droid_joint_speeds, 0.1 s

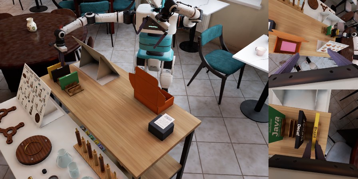R joints 91 78 -98 51 94 -76 10, 422 -714 900, 12 -8 -99, -59 -81 0, 14. L joints 122 11 -92 47 134 -93 31, 530 -7 1255, 0 -50 -87, -26 -84 48, 128. Torso joints 363. Base. Camera 1836 178 1943, -75 -15 -64, -20 98 1

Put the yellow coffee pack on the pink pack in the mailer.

[1.28, 0.09, -0.66, 0.19, -0.20, -0.61, 0.08, 1.00, -0.01, 0.08, 0.02, 0.12, -0.02, 0.04, 0.03, 0.00, 0.010, 0.000, 0.000, 0.00]
